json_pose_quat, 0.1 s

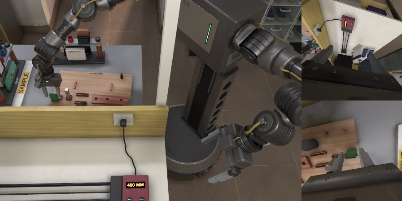R 686 -346 64, 11 14 -98, 79 -61 0, 49. L 499 454 468, 47 -33 -82, 57 82 0, 110. Base. Camera 867 605 1226, -38 -44 -81, -79 61 4
{"right": {"position": [0.686, -0.346, 0.064], "rotation": [0.040, -0.894, -0.439, -0.079], "gripper": 0.049}, "left": {"position": [0.499, 0.454, 0.468], "rotation": [0.286, 0.287, 0.910, -0.092], "gripper": 0.110}, "base": [0.000, 0.000, 0.000]}

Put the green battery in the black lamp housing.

{"right": {"position": [0.686, -0.347, 0.063], "rotation": [0.039, -0.894, -0.438, -0.080], "gripper": 0.032}}
